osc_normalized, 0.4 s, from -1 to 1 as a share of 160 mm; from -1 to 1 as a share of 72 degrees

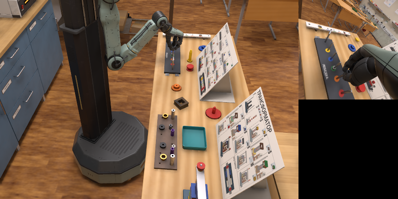R 303 313 105, 3 1 -100, 42 91 2, 3, tips 20 45 148, 31 65 149, 7 70 150, -14 52 67. Base. Camera 905 -1143 1053, -35 66 -66, 88 48 2

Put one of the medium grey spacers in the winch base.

[-0.002, 0.002, -0.058, 0.000, 0.000, 0.000, 1.00, 0.000, 0.000, 0.000, 0.000, 0.000, 0.000, 0.000, 0.000, 0.000, 0.000, 0.000, 0.000, 0.000, 0.000, 0.000]
